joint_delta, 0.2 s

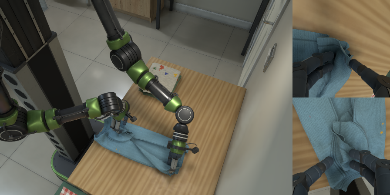R joints -42 -17 110 22 -69 135, 290 3 830, 0 -12 -99, -11 -99 12, 28, tips 0 -23 146, 12 22 147, -12 22 147. L joints -17 21 57 64 -60 98, 574 -65 815, 1 -37 -93, 26 -90 36, 28, tips 0 23 146, 12 -22 146, -12 -22 147. Torso joints 706. Base. Camera 642 -437 1805, -26 53 -81, 90 44 -1

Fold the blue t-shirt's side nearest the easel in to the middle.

R491505495510516504501t500500500i500499500m500499500 L497494533426490551501t500500500i500500500m500500500 B500500500
